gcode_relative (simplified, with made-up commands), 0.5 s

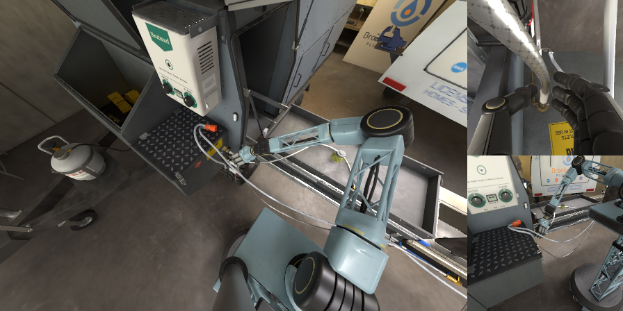R 432 557 938, -13 61 -78, -99 -2 16, 28, tips 0 -27 176, 30 24 178, 0 24 178, -30 25 178. Base. Camera -7 245 1852, 41 31 -86, 61 -79 0

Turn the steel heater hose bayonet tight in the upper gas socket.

G91 G1 X-1.0 Y-0.4 Z-1.0 A0.5 B-21.8 C-0.4 S27.5
M100 (base) -0.1 0.0 0.0
